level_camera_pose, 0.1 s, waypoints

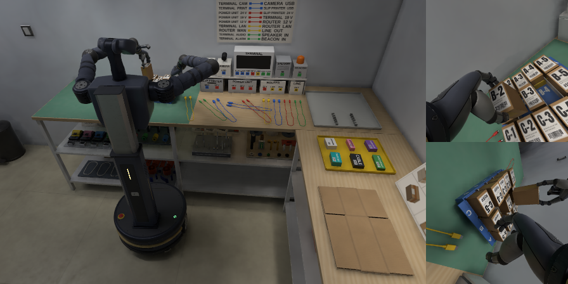R -273 925 1928, 24 84 48, -97 16 21, 61, tips 15 9 125, 24 84 125, 6 85 125, -10 40 66, -22 40 59. L -532 844 2023, 0 100 -1, -21 -1 -98, 73, tips 15 -4 125, 24 -91 125, 6 -92 125, -10 -42 56, -22 -42 51. Base. Camera 1091, -2 62 78, 100 3 0
R432731732524584548403516521061t500500500i500500500m500500500r500500500l500500500 L367711756500600499479499402073t500500500i500500500m500500500r500500500l500500500 B500500500

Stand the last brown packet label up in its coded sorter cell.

R440731729524584548403516521062r500500499 L367711756500600499479499402059t501475499i499513500m500511499
